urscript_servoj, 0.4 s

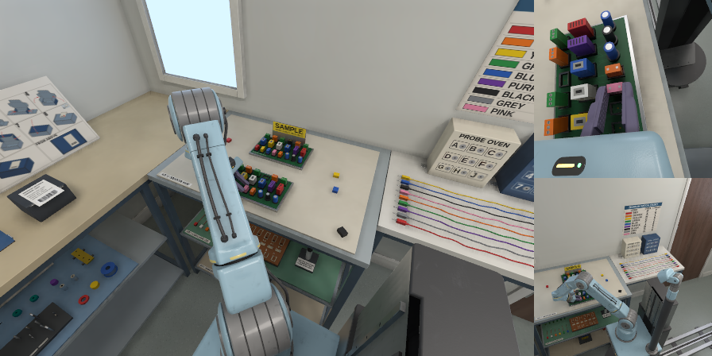R joints 42 48 1 95 -65 102 -54, 318 -364 43, -82 -1 -58, -1 100 -1, 20. Torso joints 484. Base. Head -63 43. Camera -24 112 627, 33 -65 -68, -89 -45 0
servoj([0.7250, 0.8349, 0.0136, 1.6648, -1.1400, 1.7797, -0.9462])
rq_move(182)
set_torso([0.484])
set_base([0.000, 0.000, 0.0000])
set_head([-1.0986, 0.7507])

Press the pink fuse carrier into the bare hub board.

servoj([0.7300, 0.8245, 0.0195, 1.6778, -1.1306, 1.7632, -0.9472])
rq_move(129)
set_torso([0.483])
